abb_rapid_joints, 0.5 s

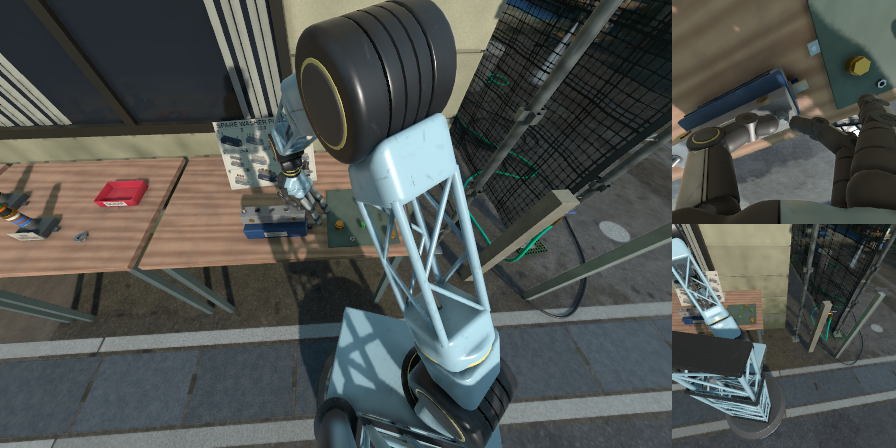R joints -54 33 -9 102 7 47 143, 511 484 957, -1 0 -100, -20 -98 1, 13, tips 0 -19 157, 30 103 173, 0 17 161, -30 100 174. Torso joints 486. Base. Camera 10 220 1626, 56 13 -82, 23 -97 0
MoveAbsJ [-53.8,32.6,-9.0,101.9,6.8,46.5,143.1], vmax, fine, tool0;
g_MoveTo 12.7;
Set_thumb [0.0,-19.1,157.1];
Set_index [30.3,103.0,172.8];
Set_middle [0.0,16.9,160.8];
Set_ring [-30.3,100.0,173.5];
Set_torso [485.8];
Set_base [0.0,0.0,0.0];

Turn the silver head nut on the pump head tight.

MoveAbsJ [-49.5,32.2,-3.6,102.1,3.2,46.1,127.4], vmax, fine, tool0;
g_MoveTo 19.7;
Set_thumb [0.0,-23.1,158.2];
Set_index [30.3,124.4,157.4];
Set_middle [0.0,20.3,160.1];
Set_ring [-30.3,124.4,157.1];
